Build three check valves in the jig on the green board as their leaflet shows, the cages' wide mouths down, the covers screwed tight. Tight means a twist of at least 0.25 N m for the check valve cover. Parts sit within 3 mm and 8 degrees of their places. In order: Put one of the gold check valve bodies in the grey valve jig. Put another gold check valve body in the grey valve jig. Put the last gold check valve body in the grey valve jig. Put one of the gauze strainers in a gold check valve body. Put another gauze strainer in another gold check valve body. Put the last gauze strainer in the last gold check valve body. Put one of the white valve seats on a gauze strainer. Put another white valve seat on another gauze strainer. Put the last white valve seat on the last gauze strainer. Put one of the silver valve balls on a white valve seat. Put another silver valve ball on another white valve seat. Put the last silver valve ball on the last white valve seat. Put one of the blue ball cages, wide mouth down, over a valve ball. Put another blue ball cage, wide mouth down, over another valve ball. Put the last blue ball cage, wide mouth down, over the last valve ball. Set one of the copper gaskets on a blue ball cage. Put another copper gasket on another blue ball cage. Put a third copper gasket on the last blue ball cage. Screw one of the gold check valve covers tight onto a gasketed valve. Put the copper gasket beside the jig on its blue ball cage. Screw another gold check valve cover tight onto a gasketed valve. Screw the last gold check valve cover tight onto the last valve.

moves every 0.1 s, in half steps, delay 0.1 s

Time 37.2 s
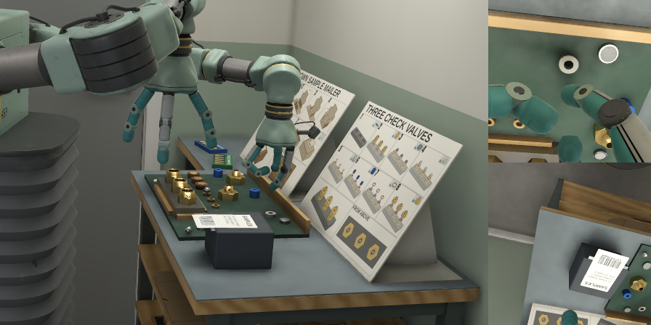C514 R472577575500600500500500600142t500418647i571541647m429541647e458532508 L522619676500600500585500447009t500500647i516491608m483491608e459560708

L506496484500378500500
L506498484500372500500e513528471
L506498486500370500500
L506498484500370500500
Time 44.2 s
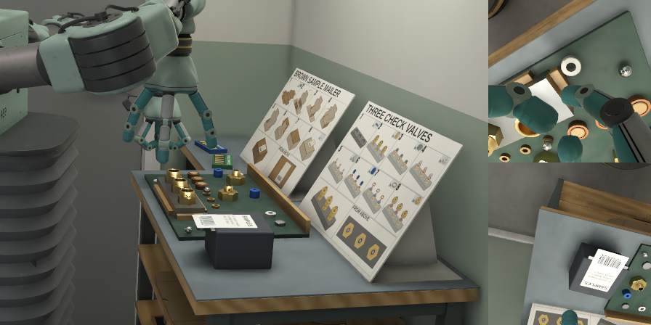C514 R472577575500600500500500600142t500418647i571541647m429541647e458532508 L455621725500600500473500596009t500500646i516491608m483491608e391555754

hold
L498512499
L498526499
L498546499
L498556499
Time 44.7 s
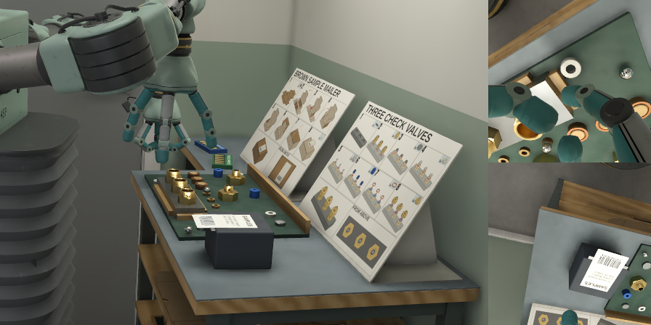C514 R472577575500600500500500600142t500418647i571541647m429541647e458532508 L455623725500600500473500596009t500500646i516491608m483491608e391556753

L499550498
L499540496
L499526496
L497518497
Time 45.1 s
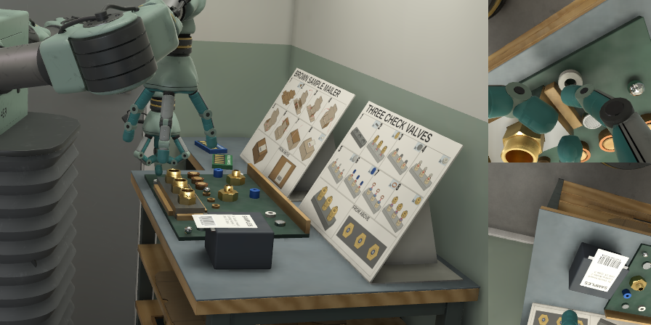C514 R472577576500600500500500600142t500418647i571541647m429541647e458532508 L455631725500600500473500596009t500500646i516491608m483491608e392557753

L498510499
L496504501
L496500509
L497498520
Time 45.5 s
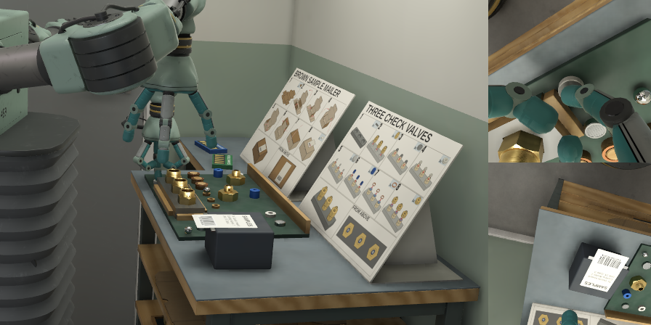C514 R472577575500600500500500600142t500418647i571541647m429541647e458532508 L455634725500600500473500596009t500500646i516491608m483491608e392558753

L496496524t500500501
L498496521
L498492513
L498486507
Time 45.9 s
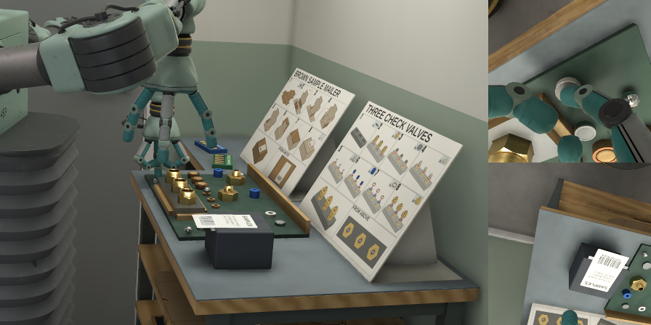C514 R472577575500600500500500600142t500418647i571541647m429541647e458532508 L455633729500600500473500596009t500499647i516491608m483491608e391557753

L498472501
L498458499
L498442499
L498432499
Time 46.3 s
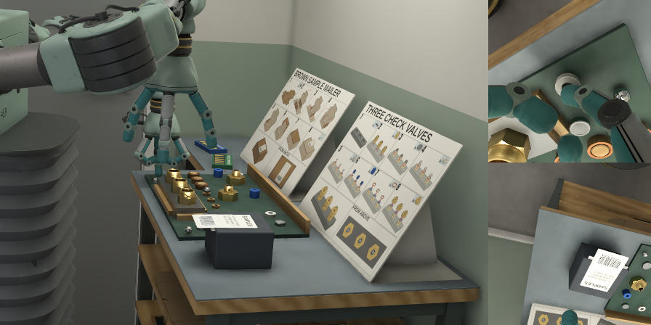C514 R472577576500600500500500600142t500418647i571541647m429541647e458532508 L455630729500600500473500596009t500500647i516491608m483491608e390556754

L498436499
L497448497
L498466499
hold
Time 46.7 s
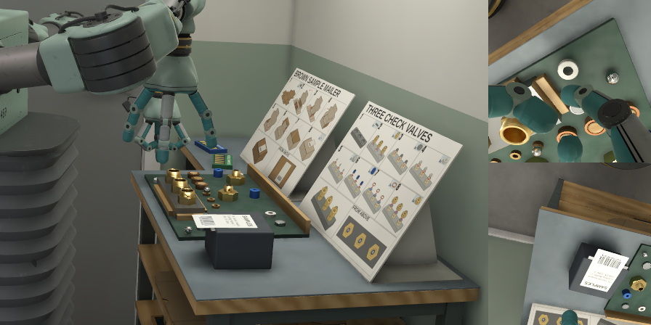C514 R472577575500600500500500600142t500418647i571541647m429541647e458532508 L454621729500600500473500596009t500500647i516491608m483491608e389554754

hold
hold
hold
L514494504
L531492514
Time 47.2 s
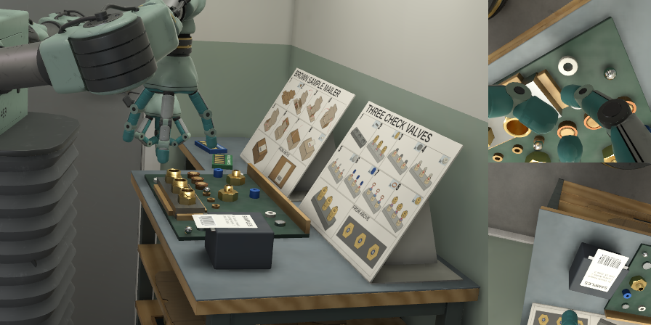C514 R472577576500600500500500600142t500418647i571541647m429541647e458532508 L454619730500600500473500596009t500500647i516491608m483491608e389554754

L560490527
L581488537
L600488546
L611486554
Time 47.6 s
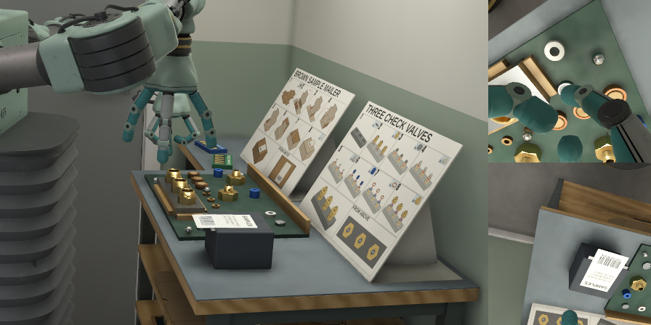C514 R472577575500600500500500600142t500418647i571541647m429541647e458532508 L464618734500600500473500596009t500500647i516491608m483491608e397558752

L618488556
L618490558
L618494558
L618500556
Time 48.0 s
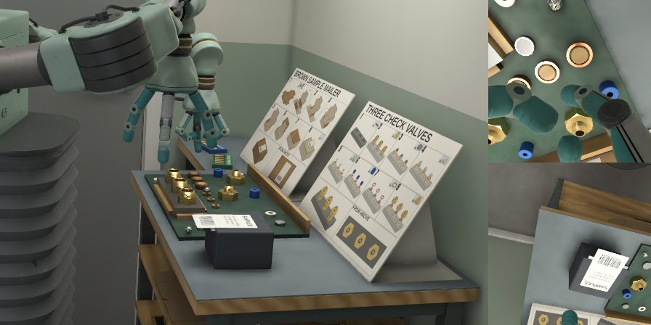C514 R472577576500600500500500600142t500418647i571541647m429541647e458532508 L482617743499600499473501596009t500500647i516491608m483491608e414561747

L610508552
L597518547
L568526533
L539530520
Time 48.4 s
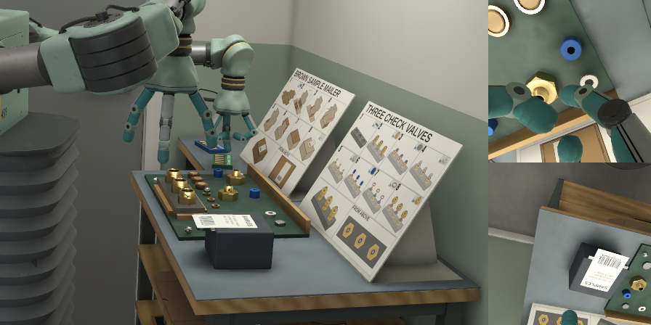C514 R472577575500600500500500600142t500418647i571541647m429541647e458532508 L499619751499600499473501596009t500500647i516491608m483491608e431562738

L515522508
L503512503
hold
hold
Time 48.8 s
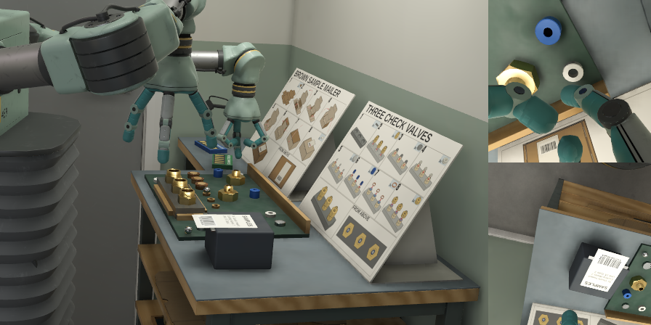C514 R472577576500600500500500600142t500418647i571541647m429541647e458532508 L503623753499600499473500596009t500500647i516491608m483491608e434564736

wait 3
L497496497
L497494497
hold
hold
L501516498
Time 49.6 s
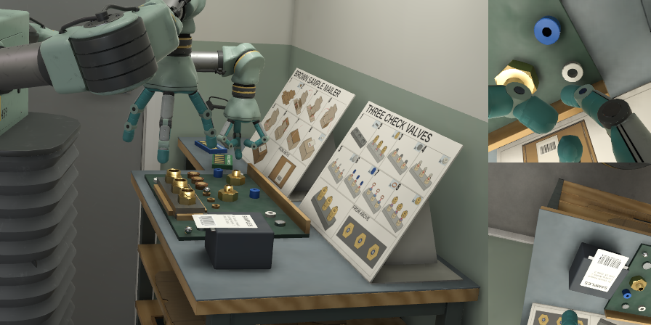C514 R472577575500600500500500600142t500418647i571541647m429541647e458532508 L503623753500600500473500596009t500500647i516491608m483491608e434564736

L504534499
L504550499
L502550499
L499540498
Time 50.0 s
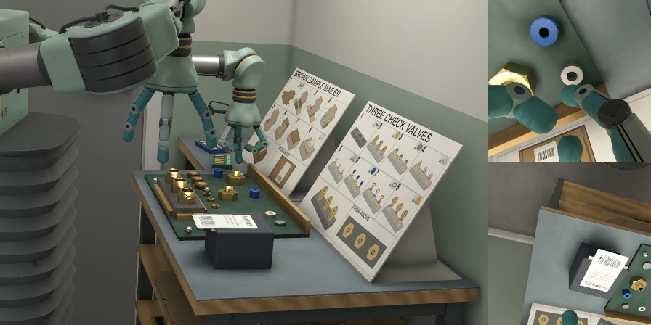C514 R472577575500600500500500600142t500418647i571541647m429541647e458532508 L504628754500600500473500596009t500500647i516491608m483491608e436567734

L499528498
L497516497
L496506495
L488500489
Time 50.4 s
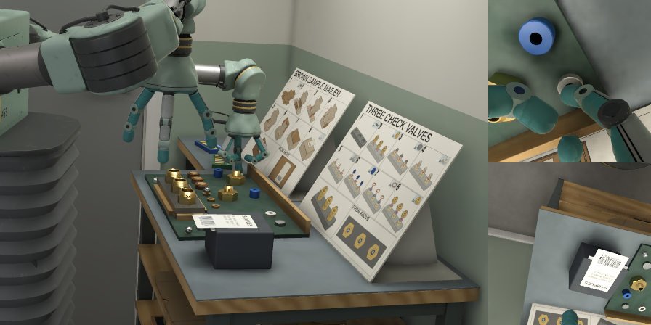C514 R472577576500600500500500600142t500418647i571541647m429541647e458532508 L504633754500600500473500596009t500500647i516491608m483491608e436569733

L479496483
L471496477
L468496474
L470496475
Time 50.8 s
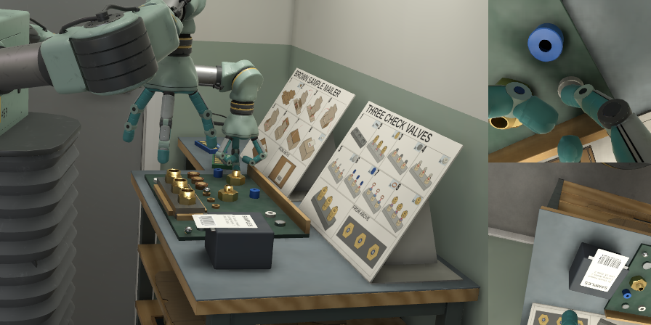C514 R472577575500600500500500600142t500418647i571541647m429541647e458532508 L501633751500600500473500596009t500500647i516491608m483491608e431569737

L475496478
L482492487
L489486491
L495472497
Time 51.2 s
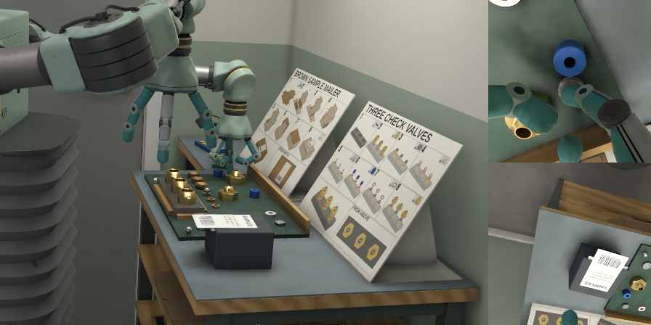C514 R472577575500600500500500600142t500418647i571541647m429541647e458532508 L498633749500600500473500596009t500500647i516491608m483491608e428569739

L498458499
L498442499
L497430497
L497434497
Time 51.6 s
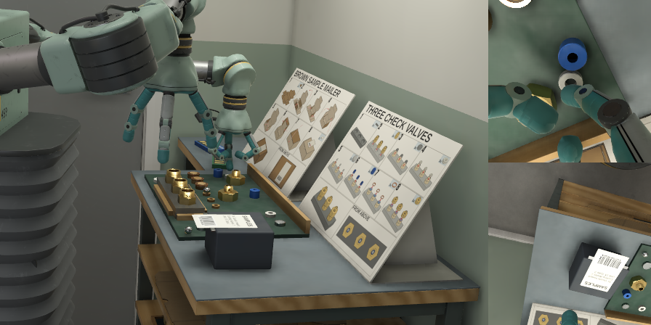C514 R472577576500600500500500600142t500418647i571541647m429541647e458532508 L498627749500600500473500596009t500500647i516491608m483491608e427566740

L497446497
L498466499
hold
hold
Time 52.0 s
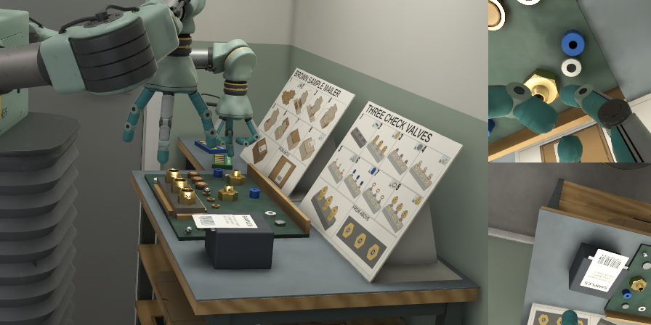C514 R472577575500600500500500600142t500418647i571541647m429541647e458532508 L498620748500600500473500596009t500500647i516491608m483491608e427563741

hold
hold
Lt500504501i501499504m499499504
Lt500524507i509495521m492495521
Lt500548508i529483537m471483537
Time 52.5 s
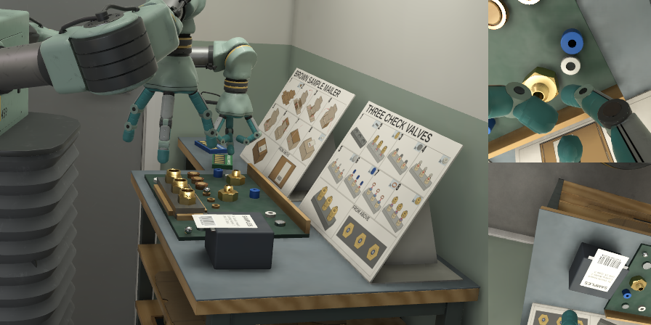C514 R472577576500600500500500600142t500418647i571541647m429541647e458532508 L498619749500600500473500596012t500503648i517490611m483490611e427563740

Lt500566501i543475533m457475533
Lt500557493i545474516m455474516
Lt500535491
Li514492498
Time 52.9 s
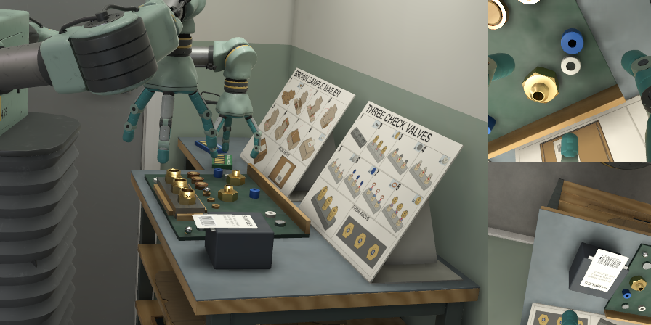C514 R472577576500600500500500600142t500418647i571541647m429541647e458532508 L498619748500600500473500596130t500573650i563463648m437464648e427563740

Lt500505498m496497499
hold
L497496497t500491500i492505500m507504500
L495496495t500487500i489506500m510506500
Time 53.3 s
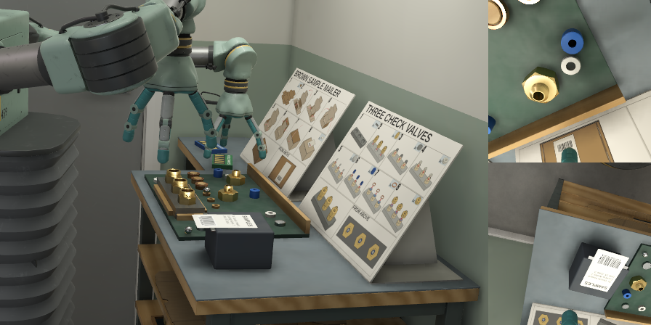C514 R472577575500600500500500600142t500418647i571541647m429541647e458532508 L498619748500600500473500596142t500580647i569460647m431460647e427563740

L492494494502502499500t500488500i490506500m509506500
L489494491502504499500t500492499i491506499m508505499
L487494489501508498500t500495500i490506500m509505500
L484496488500508500500t500496500i490506500m509505500
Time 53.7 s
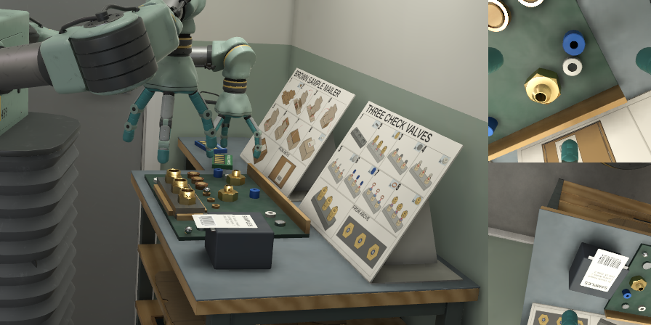C514 R472577575500600500500500600142t500418647i571541647m429541647e458532508 L497619748500600501475499597113t500566647i555468646m444468647e426563741

L482496488500510500500t500495500i489506500m510506500
L480494487500510500500t500493500i489506500m510505500
L477494486500512500500t500492500i490506500m510506500
L476494482500514500500t500491500i489506496m510506499
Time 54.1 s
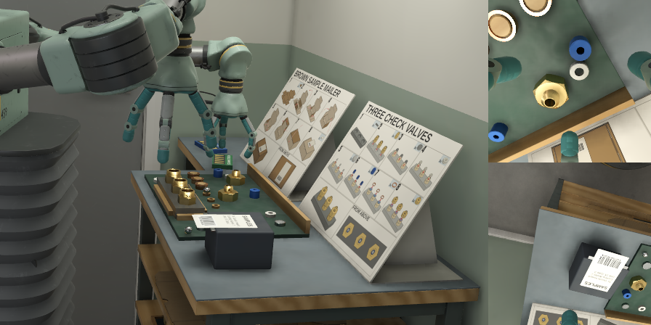C514 R472577575500600500500500600142t500418647i571541647m429541647e458532508 L494619746500600501480499598090t500558647i542476647m455474647e423563743

L474494480500516500500t500492500i490506492m510506495
L471494479500516500500t500492500i489506488m510506491
L469494480500518500500t500492500i490506490m511506487
L469494478500518500500t500488494i491505494m510506491
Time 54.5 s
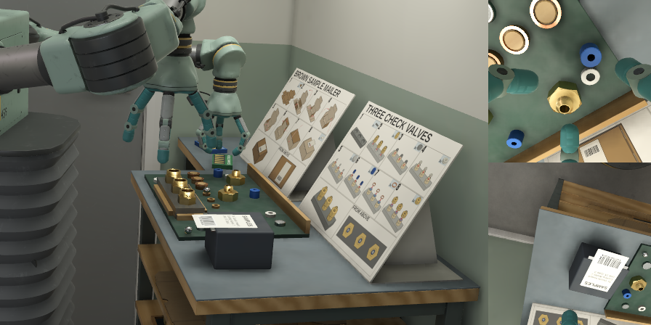C514 R472577575500600500500500600142t500418647i571541647m429541647e458532508 L490618743500600501489499599061t500548647i528484635m469482638e419562745

L467494478500520500500t500488490i491505497m509505494
L466494476500520500500t500488488i495503499m509505498
L466496476498520501500t500489491i496503499m505503499
L466496476498520501500t500491495m504502500
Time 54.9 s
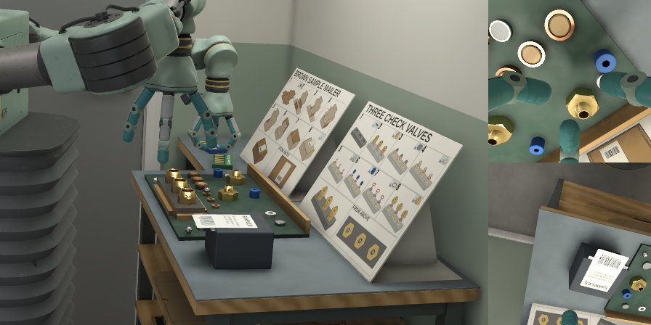C514 R472577575500600500500500600142t500418647i571541647m429541647e458532508 L485618740500600501499499600037t500532634i521488633m479488632e415562747

L466496476498520501500t500493498i498501500
L466496476500518500500t500495499
L466496476500518500500t500495500
L466498476500518500500
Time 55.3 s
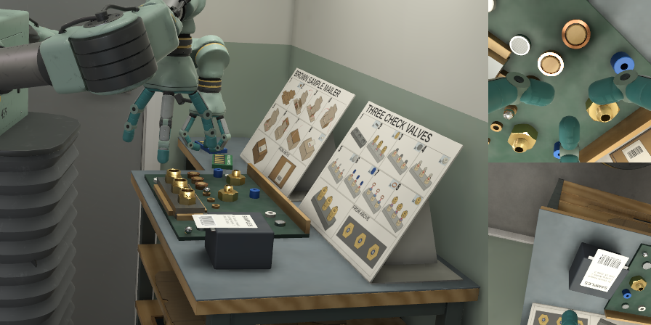C514 R472577576500600500500500600142t500418647i571541647m429541647e458532508 L480618737500600500510500600029t500524632i519489633m481489633e411561749

L466498476500520500500
L466500476500520500500
L469500478500520500500
L469502478500518500500
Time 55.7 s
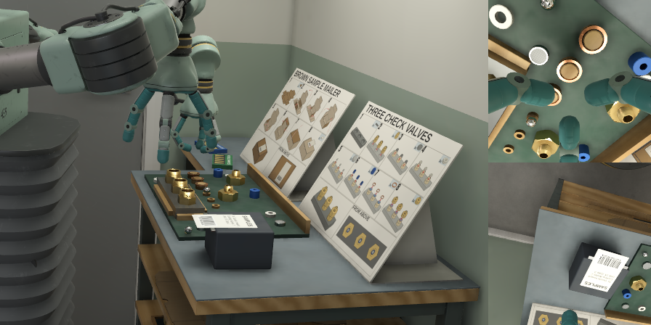C514 R472577575500600500500500600142t500418647i571541647m429541647e458532508 L476618733500600500520500598028t500522633i519489633m481489633e407560750

L471502479500516500500
L472504481500516500500
L477504484500514500500
L479506485500512500500
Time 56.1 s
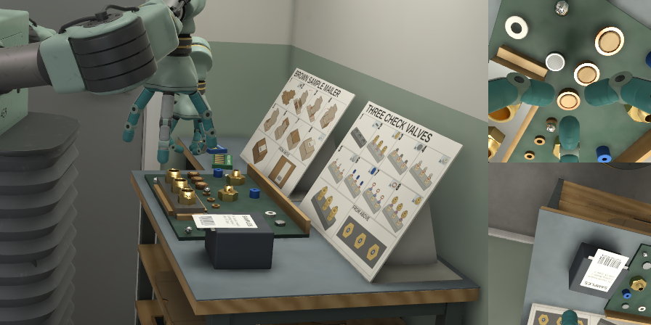C514 R472577575500600500500500600142t500418647i571541647m429541647e458532508 L472619730500600500529500596028t500522633i519489633m481489633e404560751

L482506487500510500500
L484508488500508500500
L487510491500508500500
L490512494
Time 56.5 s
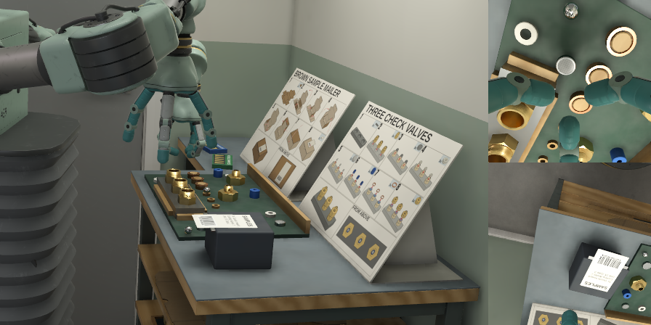C514 R472577575500600500500500600142t500418647i571541647m429541647e458532508 L469621729500600500533500594028t500522633i519489633m481489633e402560751

L495512495
L497510497
hold
L498504499
